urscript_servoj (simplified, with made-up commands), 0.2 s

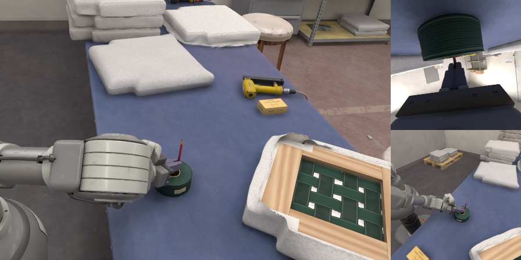R joints 70 69 45 130 -18 -54 -47, 531 -165 77, 92 -5 -38, 6 100 0, 5. Torso joints 104. Camera -83 -623 799, 67 44 -61, 61 -78 11
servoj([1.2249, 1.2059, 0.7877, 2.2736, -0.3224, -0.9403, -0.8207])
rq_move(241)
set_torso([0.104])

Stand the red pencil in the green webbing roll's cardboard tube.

servoj([1.2247, 1.2051, 0.7880, 2.2728, -0.3217, -0.9392, -0.8200])
rq_move(174)
